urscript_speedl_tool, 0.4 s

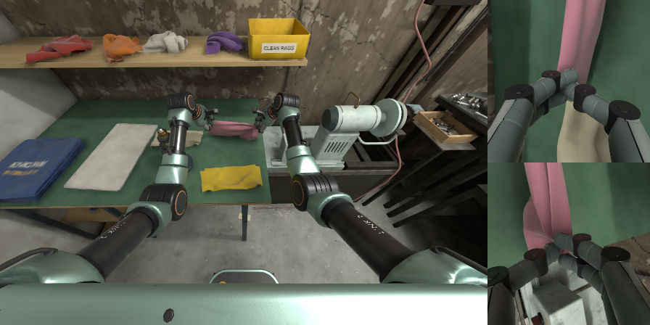R 71 502 637, -33 78 53, 11 -53 84, 0, tips 0 -17 143, 12 -6 144, -12 -4 143. L -155 486 620, 21 79 58, 7 58 -81, 0, tips 0 2 144, 12 2 146, -12 -8 144. Base. Head 0 52. Camera 1385, 0 79 62, 100 0 0

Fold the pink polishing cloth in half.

speedl(in_tool([0.006, -0.091, -0.042, 0.07, 0.05, 0.01]), a=5) # right
rq_move(255) # right
set_thumb([0.000, 0.000, 0.000]) # right
set_index([0.000, 0.000, 0.000]) # right
set_middle([0.000, 0.000, 0.000]) # right
speedl(in_tool([0.001, 0.092, -0.033, 0.00, 0.00, 0.00]), a=5) # left
rq_move(255) # left
set_thumb([0.000, 0.000, 0.000]) # left
set_index([0.000, 0.000, 0.000]) # left
set_middle([0.000, 0.000, 0.000]) # left
set_base([0.000, 0.000, 0.000])
set_head([0.00, 0.00])
